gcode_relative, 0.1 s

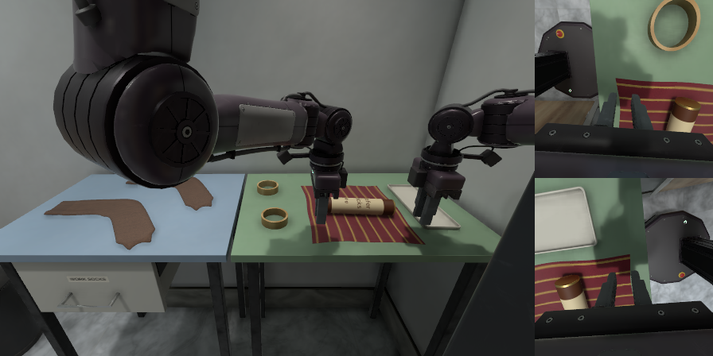R 313 -164 71, 0 0 -100, -100 6 0, 22. L 312 65 70, 0 0 -100, 100 -5 0, 22. Base. Camera -156 167 379, 91 4 -42, 4 -100 -1

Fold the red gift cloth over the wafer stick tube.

T1 G91 G1 X1.0 Y-0.5 Z-7.8
T2 G91 G1 X0.4 Y0.0 Z-7.7
